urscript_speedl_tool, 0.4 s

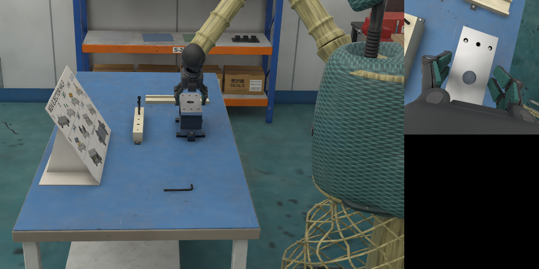R -18 801 2079, -3 89 46, 100 0 7, 87. Base. Camera 922, 1 42 91, 100 -3 0

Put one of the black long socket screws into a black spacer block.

speedl(in_tool([0.000, 0.000, 0.000, 0.00, 0.00, 0.00]), a=5)
rq_move(32)
set_base([0.000, 0.000, 0.000])
